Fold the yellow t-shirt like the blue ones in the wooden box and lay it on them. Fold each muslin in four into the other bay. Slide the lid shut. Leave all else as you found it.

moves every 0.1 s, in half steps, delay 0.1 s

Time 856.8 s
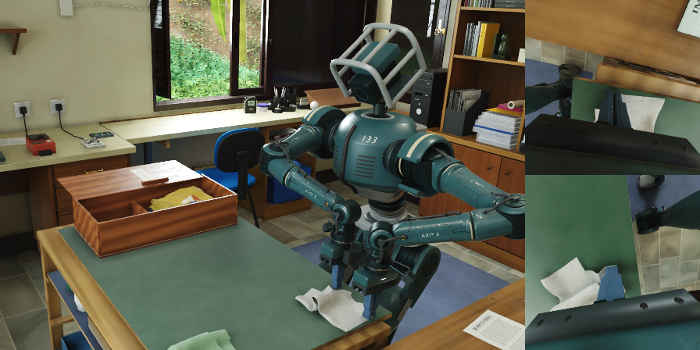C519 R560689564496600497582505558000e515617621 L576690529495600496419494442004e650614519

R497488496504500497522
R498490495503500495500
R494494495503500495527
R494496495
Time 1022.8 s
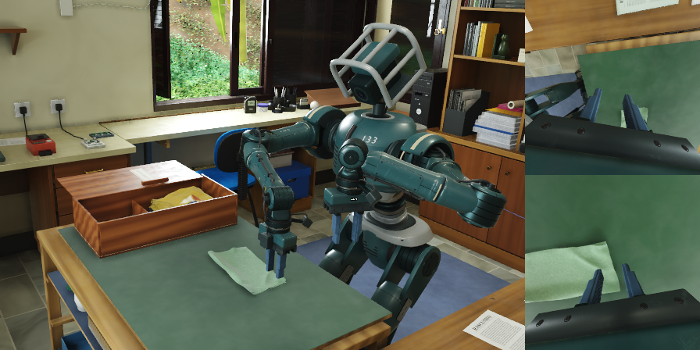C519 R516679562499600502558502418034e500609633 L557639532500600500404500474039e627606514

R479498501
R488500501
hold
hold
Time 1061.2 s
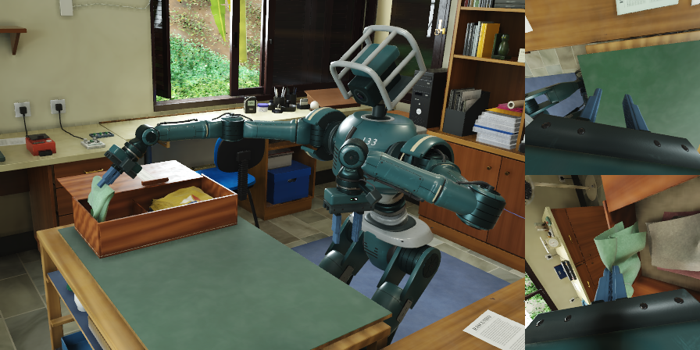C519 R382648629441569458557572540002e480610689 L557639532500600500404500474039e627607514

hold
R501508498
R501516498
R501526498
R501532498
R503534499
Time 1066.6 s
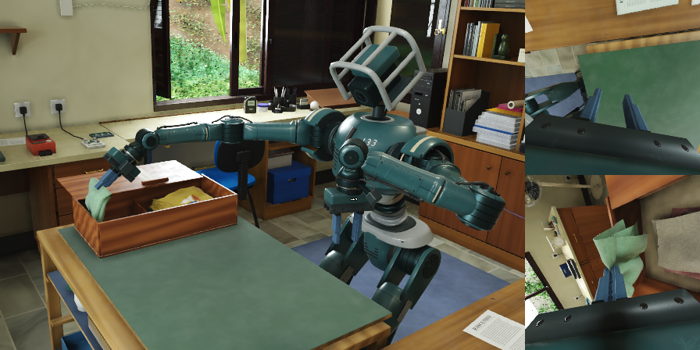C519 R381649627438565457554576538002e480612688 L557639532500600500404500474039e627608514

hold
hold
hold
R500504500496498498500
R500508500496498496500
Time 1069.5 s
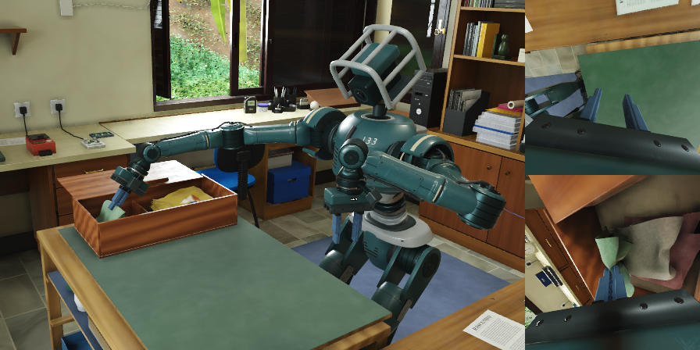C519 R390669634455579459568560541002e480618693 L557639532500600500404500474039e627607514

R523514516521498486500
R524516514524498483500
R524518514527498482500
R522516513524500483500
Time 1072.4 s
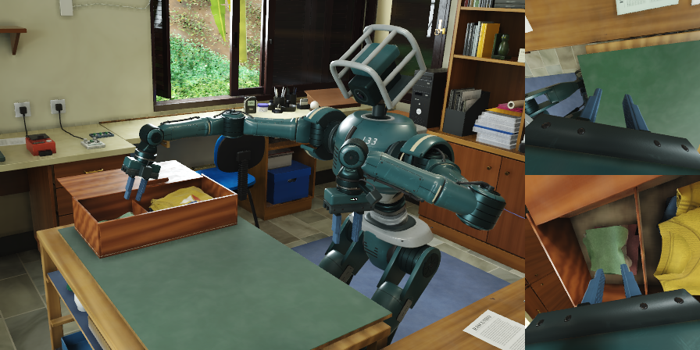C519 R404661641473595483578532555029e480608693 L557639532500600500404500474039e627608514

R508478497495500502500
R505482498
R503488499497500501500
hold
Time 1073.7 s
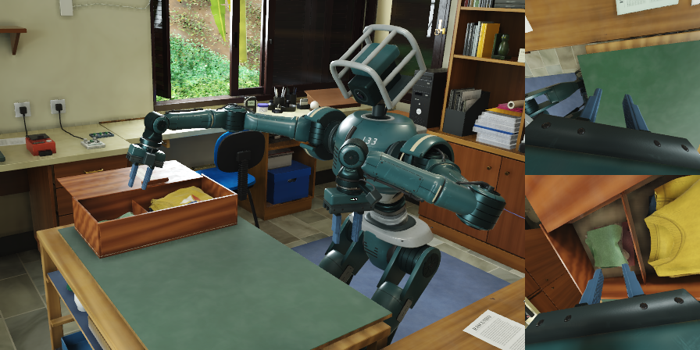C519 R408651644473595484585531543034e481603699 L557639532500600500404500474039e627608514

R512482530499536488500
R511492532498534490500
R508496533496534489500e506488514
R507496535496536489500e506492514
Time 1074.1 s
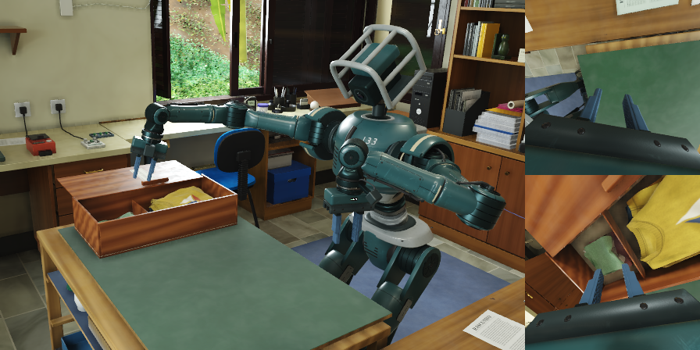C519 R410646650478597491595524519034e482601701 L557639532500600500404500474039e627608514

R504496536496536491500e505498516
R502500537493536492500
R501500538493536492500
R501500538493534492500
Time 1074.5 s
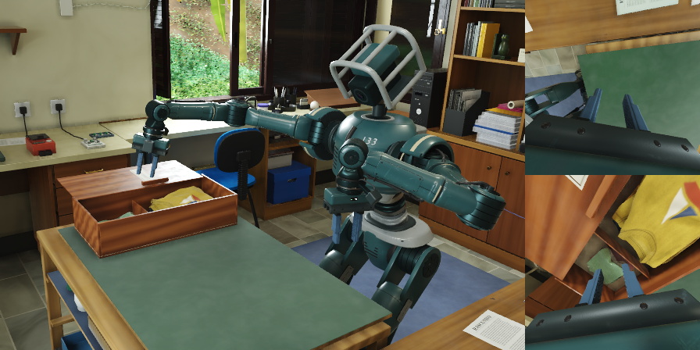C519 R411646659483598492598517488034e483600705 L557639532500600500404500474039e627608514

R502498541493534492500
R501500543492536494500
R502500541494536495500
R502502541494536495500
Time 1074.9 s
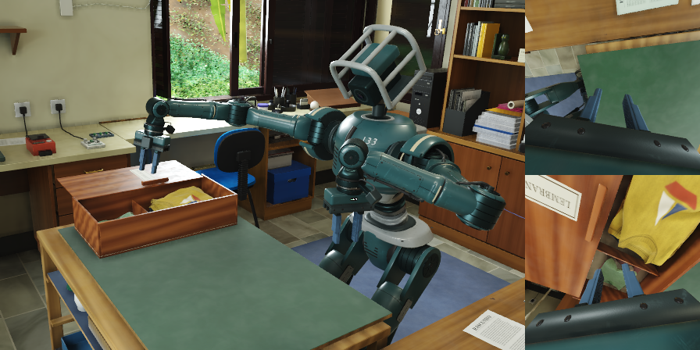C519 R412646668485599492592510462034e484601710 L557639532500600500404500474039e627608514

R502506541494536495500
R503512542494534495500
R504518545493534496500
R504522545493536496500
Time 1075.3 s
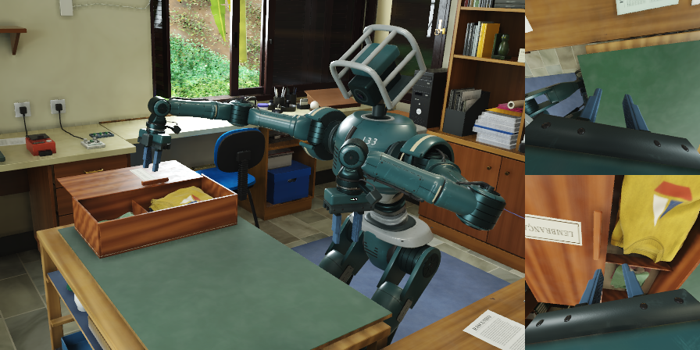C519 R412647677487599491579505439034e486603716 L557639532500600500404500474039e627608514

R503524544495534497500e512504529
R502524537495528497500
R501518530496522498500
R501514521498516499500
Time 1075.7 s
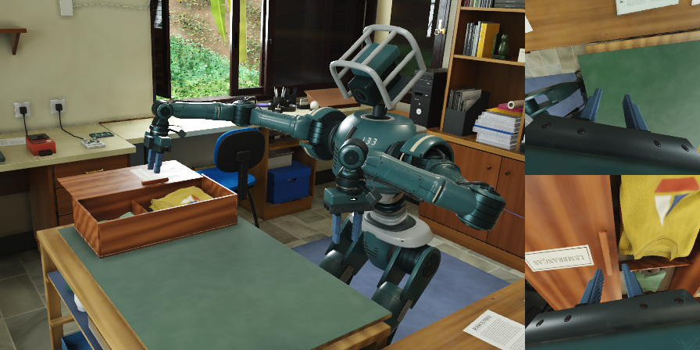C519 R413652686487599490562501422034e489604722 L557639532500600500404500474039e627608514

R501508512498508499500
hold
R500500500500500500500
hold
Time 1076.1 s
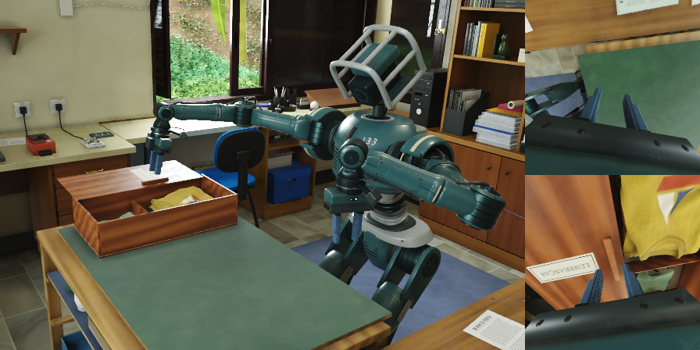C519 R413654688486599490558500419034e489605723 L557639532500600500404500474039e627608514

hold
R500504500
R500510500499500502497
R501520498
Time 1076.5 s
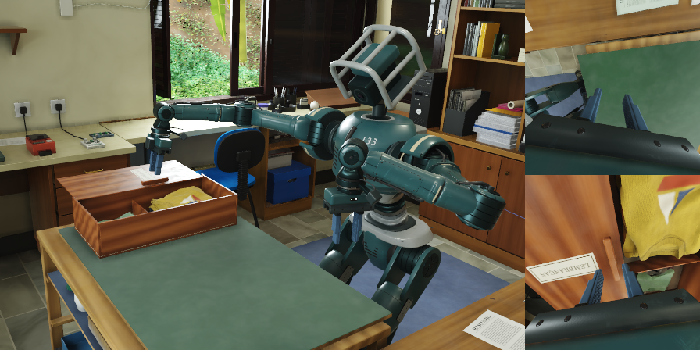C519 R413655688486598490558500419031e490605723 L557639532500600500404500474039e627608514

R501524498500502500495
R502526501
R502526501500500500496
R500522500
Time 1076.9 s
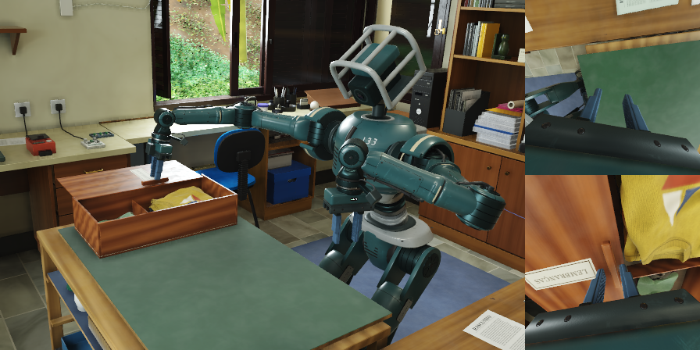C519 R413659688486598490557500418022e490606723 L557639532500600500404500474039e627608514

R500516500
hold
hold
R500500500
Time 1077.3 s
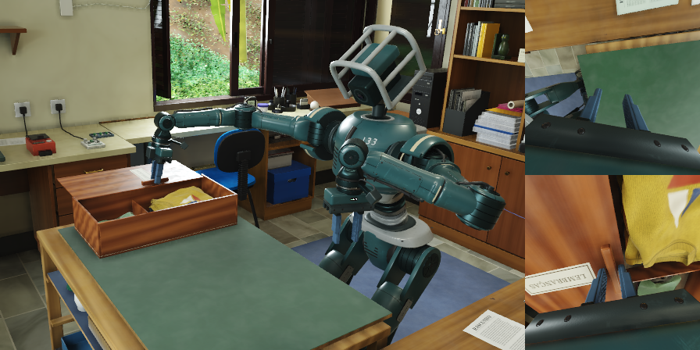C519 R413662688486598490558500418022e490608724 L557639532500600500404500474039e627608514

hold
R500500500500500500486
hold
hold
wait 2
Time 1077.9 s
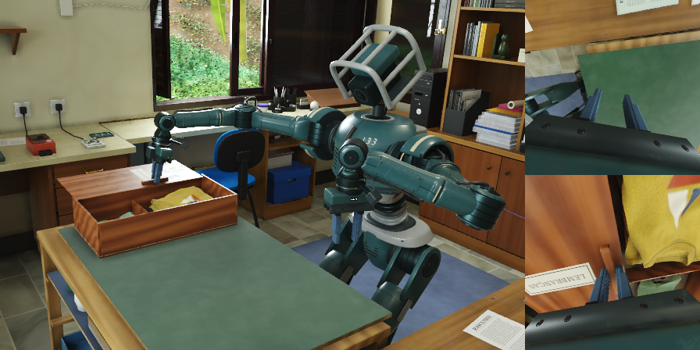C519 R413662688486598490558500418014e490608724 L557639532500600500404500474039e627608514

hold
R504500493
R509500487
R515500479
R519500471
R524500465
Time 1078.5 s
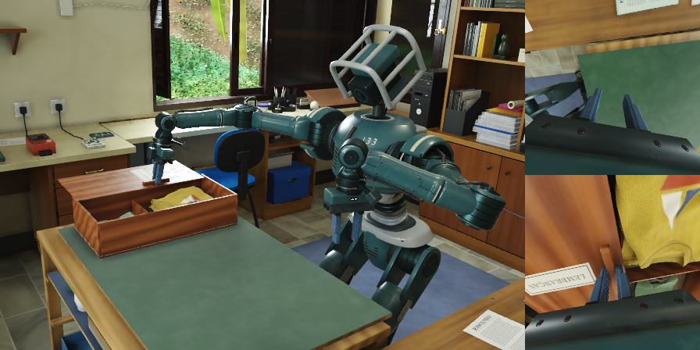C519 R416662684486598490558500418013e490608725 L557639532500600500404500474039e627608514

R525500463
R526500462
R526500462
R526500462e499492497
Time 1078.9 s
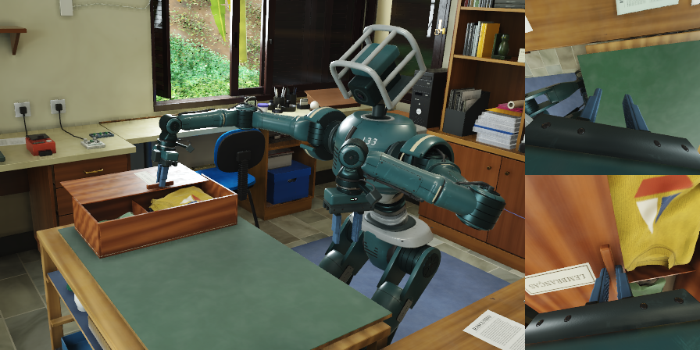C519 R420662678485598490558500418013e491608725 L557639532500600500404500474039e627608514

R526500462
R526500462
R524500461
R524500461
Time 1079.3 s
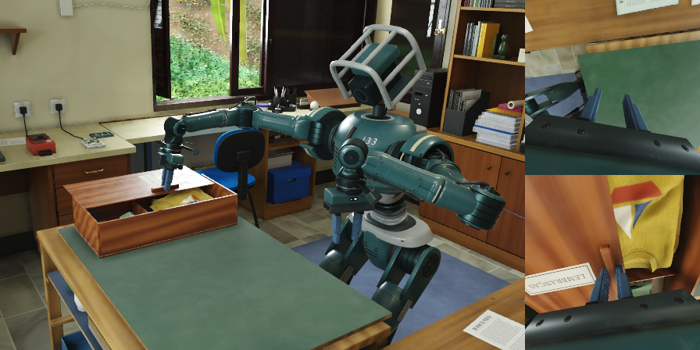C519 R426662670485598490558500418013e490607725 L557639532500600500404500474039e627608514

R524500461
R527500460
R527500460
R524500461
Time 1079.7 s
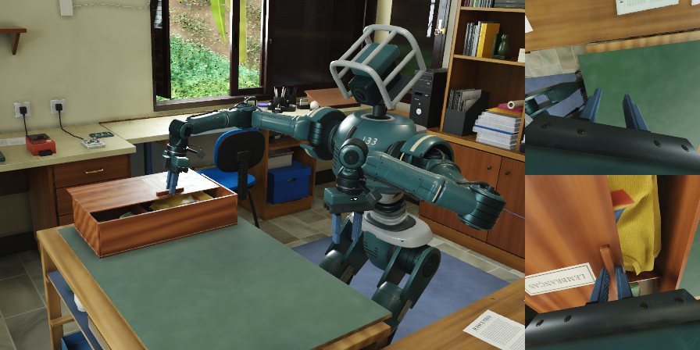C519 R433662661485598490557500418013e489607723 L557639532500600500404500474039e627608514

R523502463
R522502464
R521502468e494490486
R515502474e495494488
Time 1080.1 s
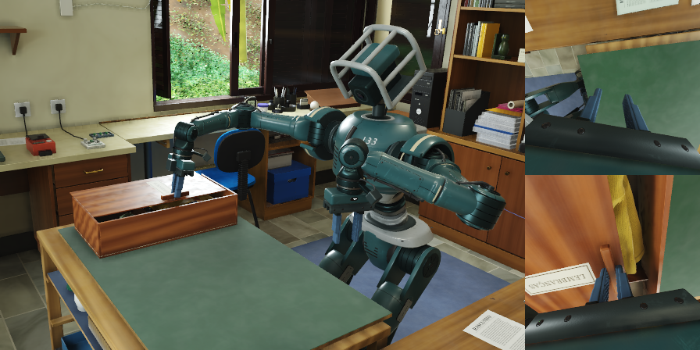C519 R437662654485598490557501418013e488607721 L557639532500600500404500474039e627608514

R510502480e495498488
hold
R500502496
hold
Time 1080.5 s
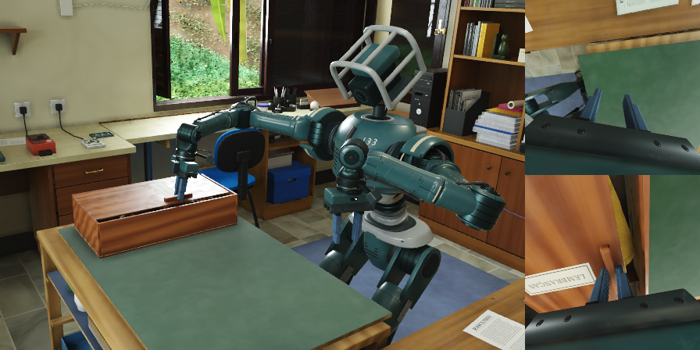C519 R440662650485598490557501418014e487606719 L557639532500600500404500474039e627608514

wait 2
R499502497
R501502494
R502502492
R503502490
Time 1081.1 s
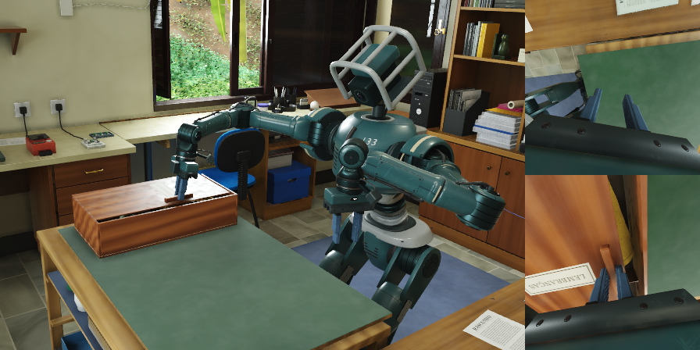C519 R441662649485598490557501418014e487606719 L557639532500600500404500474039e627608514

R505502491
R505502491
R505502491
R505502491
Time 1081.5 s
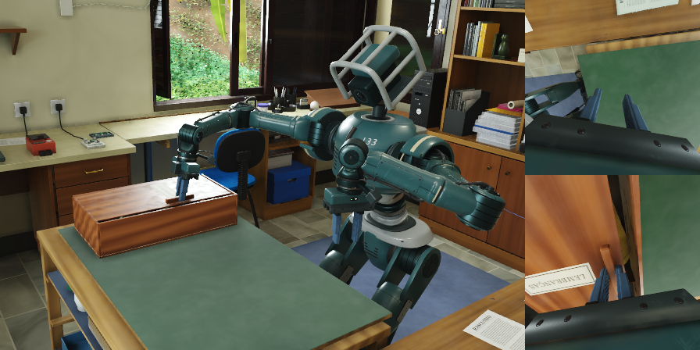C519 R442662647485598490557501418014e487606718 L557639532500600500404500474039e627608514

R504502493
R504502493
R504502493498500499500
R505502491
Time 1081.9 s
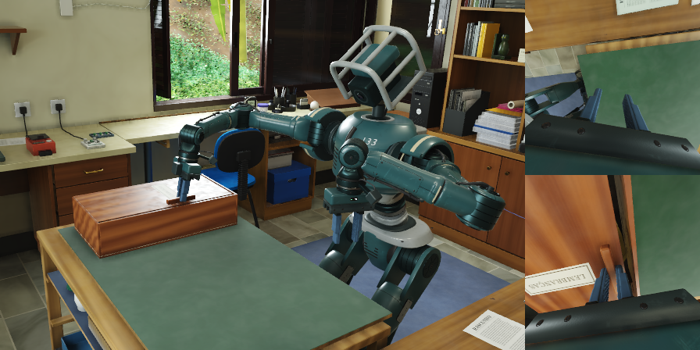C519 R443662646485598490557501418014e487606717 L557639532500600500404500474039e627608514

R505502491
R505502491
R505502491
R505502491
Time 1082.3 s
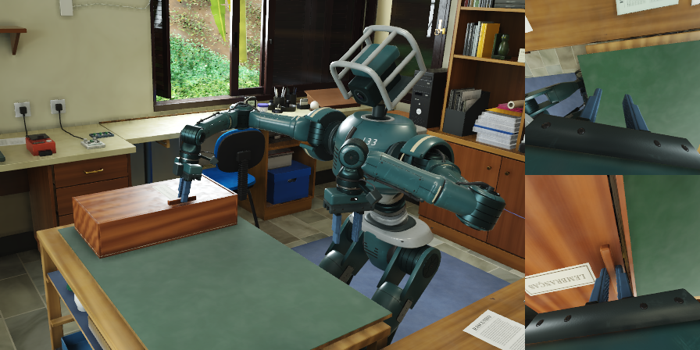C519 R444662644486598490557500418014e486605716 L557639532500600500404500474039e627608514

R505502491
R505502491
hold
R500500500
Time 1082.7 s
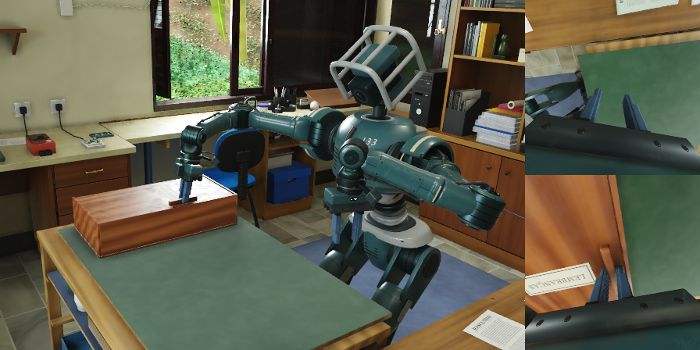C519 R445662643485598490557500418013e486605716 L557639532500600500404500474039e627608514

hold
hold
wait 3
R498500499500500500510
R498496499501498498508
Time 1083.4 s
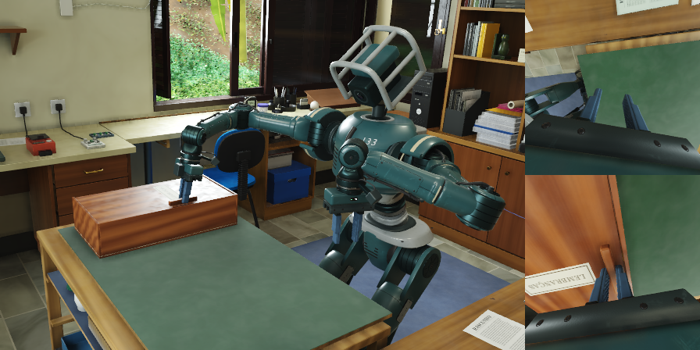C519 R445662643486598490557500418014e486606716 L557639532500600500404500474039e627608514

R498494499
R500492500498500499500
R499490502
R499490502
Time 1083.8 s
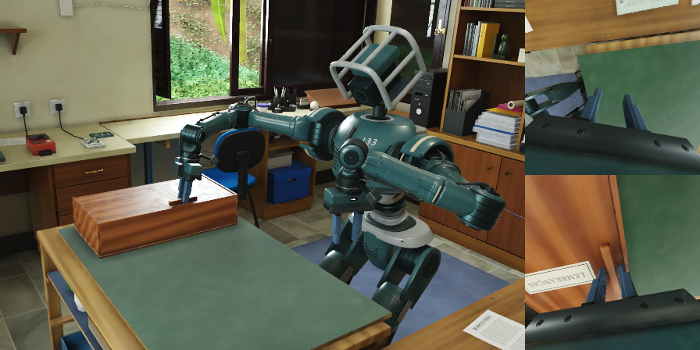C519 R445661643486599490558499419022e486605716 L557639532500600500404500474039e627608514

R500492500
hold
R500498500
hold
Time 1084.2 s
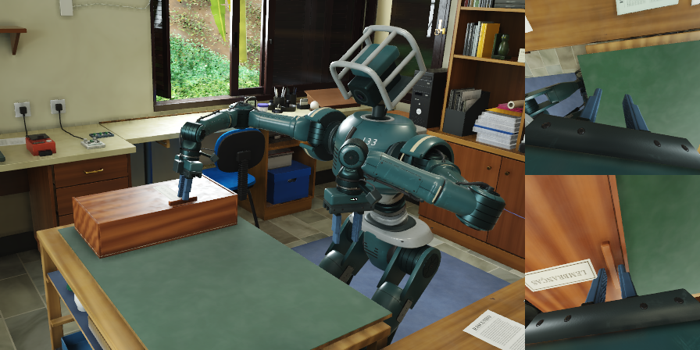C519 R445659643486599490558499419022e486605716 L557639532500600500404500474039e627608514

hold
R500496500 L500496500
R500486500e500484500 L500486500e500486500
R500470500e500468500 L500470500e500470500
R500458500e500458500 L500458500e500458500
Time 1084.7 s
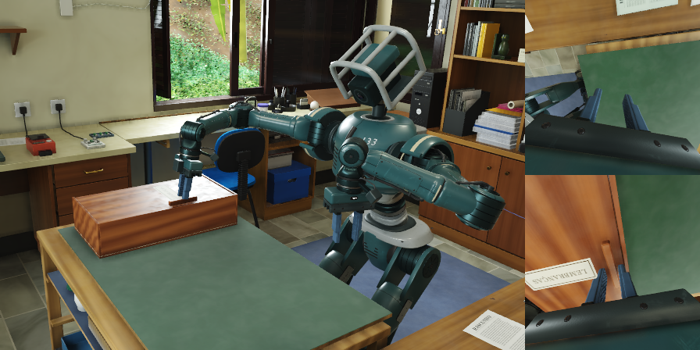C519 R445658643486599490558499419022e486604716 L557638532500600500404500474039e626607514

R500448500e500454500 L500448500e498454499
R500446500e500454500 L500446500e497452501
R500454500e500458500 L500454500e500456500
R500458500e500458500 L500458500e500458500
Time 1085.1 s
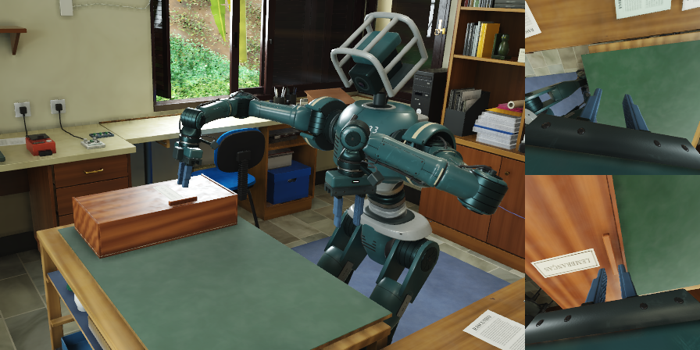C519 R445647643486599489558499419022e486594716 L557627532500600500404500474039e626597514

R500458500e500456500 L500458500e500458500
R500460500e500458500 L500460500e500458500
R500460500e500458500 L500460500e500458500
R500462500e500458500 L500462500e500458500
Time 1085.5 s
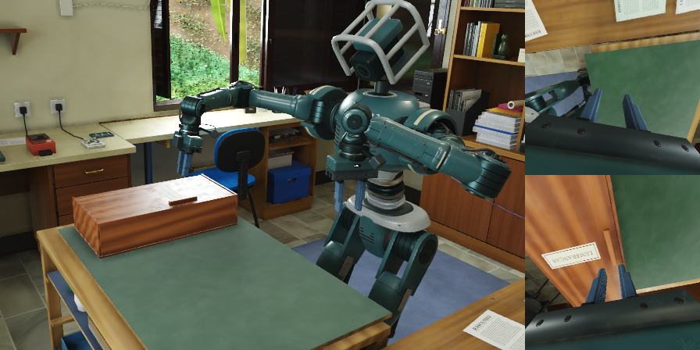C519 R445637643486599490558499419022e486583716 L557617532500600500404500474039e626586514

R500470500e500460500 L500470500e503462499
R500484500e500476500 L500484500e500476500
hold
hold
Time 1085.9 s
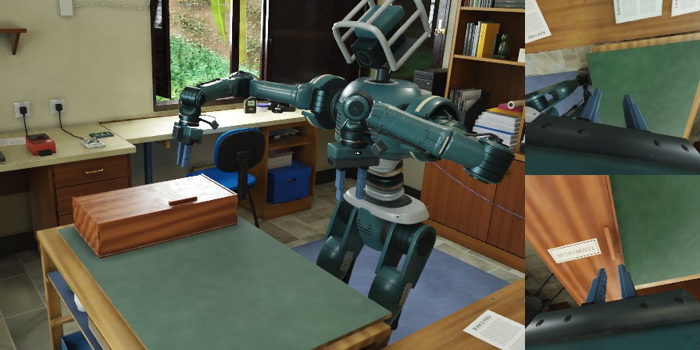C519 R445632643486598489558499419022e486577716 L557612532500600500404500474039e627580514

hold
hold
R512502499
R525506499500500500496
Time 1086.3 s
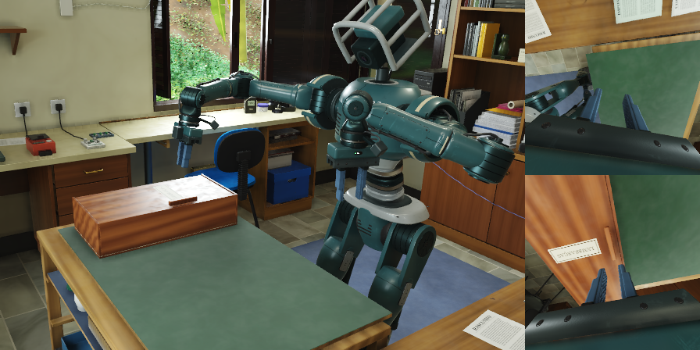C519 R445632643486599490558499419022e486577716 L557612532500600500404500474039e626580514

R540510500
R551512501503500499500
R560518501
R566522502501500498495
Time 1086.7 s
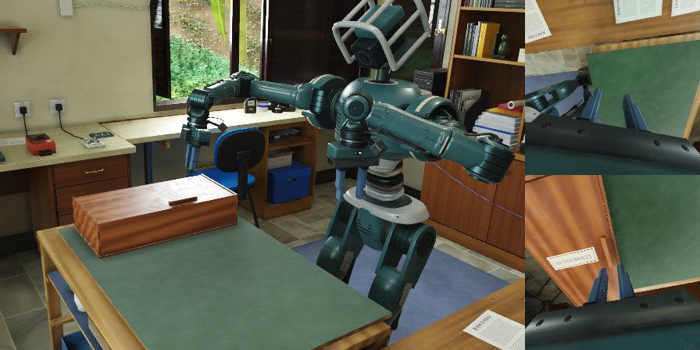C519 R454634643486599491558500419018e488578719 L557612532500600500404500474039e627580514

R566524502
R565524504501500498497
R563528505502500496500
R560530506
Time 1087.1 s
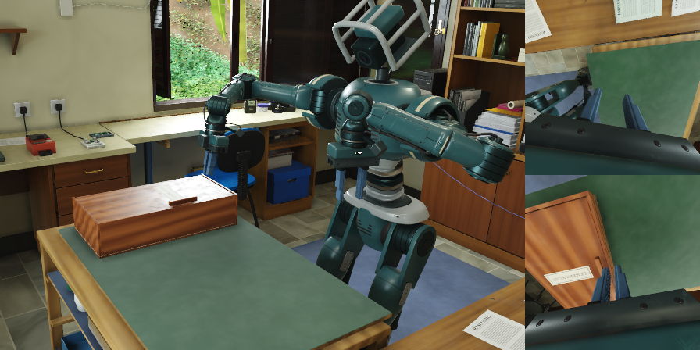C519 R468639644487599491558500418009e489580723 L557612532500600500404500474039e627580514

R559530507501500498500
R558530509e505502507
R557532511501500498500
R555534510502500496503
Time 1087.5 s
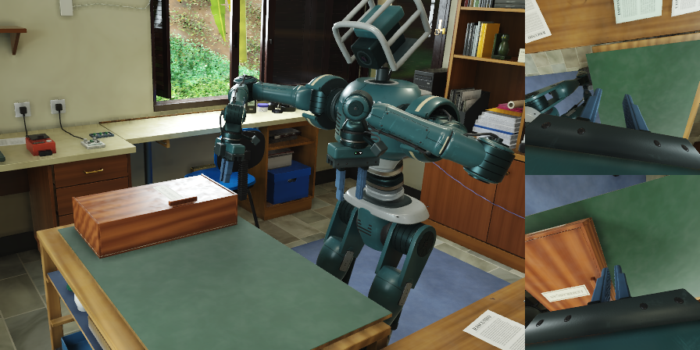C519 R479645645488599492558500418009e490581724 L557612532500600500404500474039e627581514

R557540511502500496503
R557542511501500498490
R556544513501500498500
R555546512502500496500
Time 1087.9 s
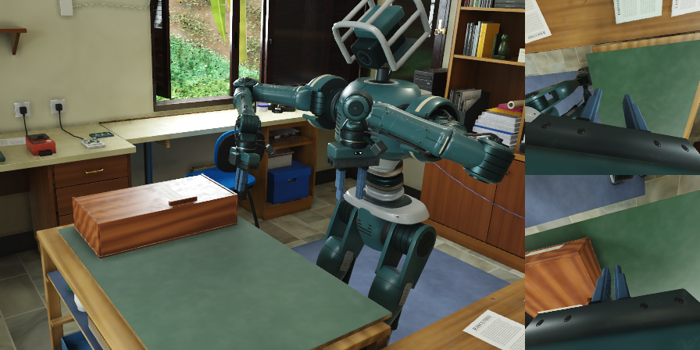C519 R492653648489599493558501418003e490584725 L557612532500600500404500474039e627581514

R552548513
R548550515501500498500
R543550517501500498500
R538552517
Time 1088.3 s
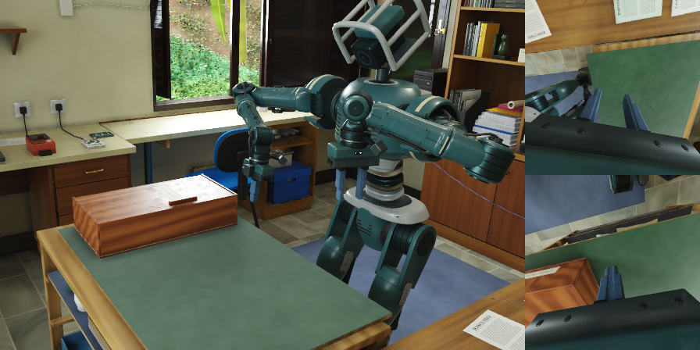C519 R504665651491599494557500418000e490590724 L557612532500600500404500474039e626580514

R535554520e500518496
R530556520
R527560518
R521562515
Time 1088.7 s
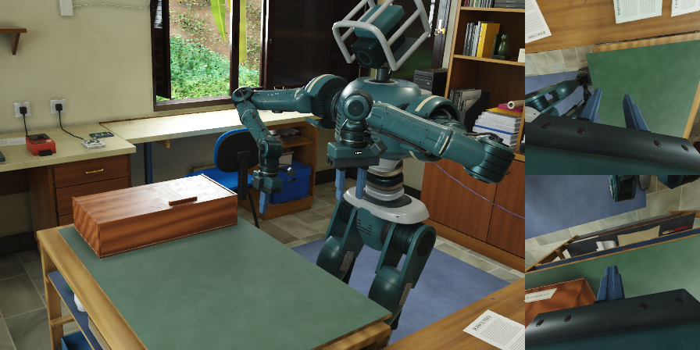C519 R511677655491599494557501418000e490595723 L557612532500600500404500474039e627580514

R512560511
R506554505
R504542502
R502530501
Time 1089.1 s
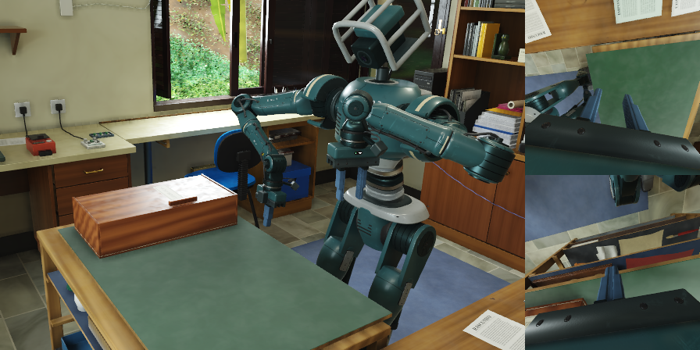C519 R514689657491599494557501418000e490601720 L557612532500600500404500474039e627580514

R500516500500498500500
hold
hold
hold
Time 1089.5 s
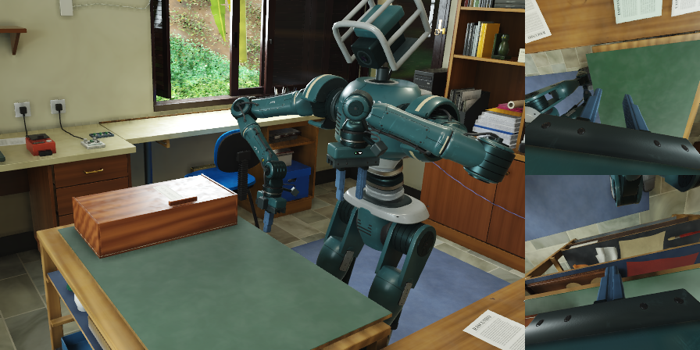C519 R514692657491599494558501419000e490602720 L557612532500600500404500474039e627580514

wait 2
R496500498
R493500496
R490498493
R490498493
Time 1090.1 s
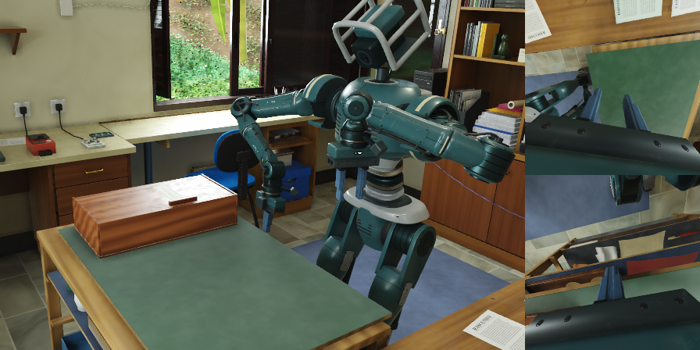C519 R513692656491599494558500418000e490601720 L557612532500600500404500474039e627580514

R490500493
R490502493
R488500492e494494495
R485498490e495494493
